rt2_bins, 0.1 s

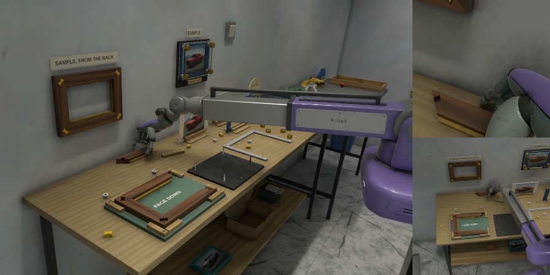R 930 59 35, 8 47 -88, 96 -26 -5, 34, tips 15 11 122, 15 84 123, 7 36 87, -9 31 78, -18 32 70. Base. Camera 309 1113 578, 30 -88 -37, -94 -35 6

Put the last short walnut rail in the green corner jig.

0 128 128 126 128 128 128 180 128 130 128 128 126 128 128 128 128 128 128 128 128 128 128 128 128 128
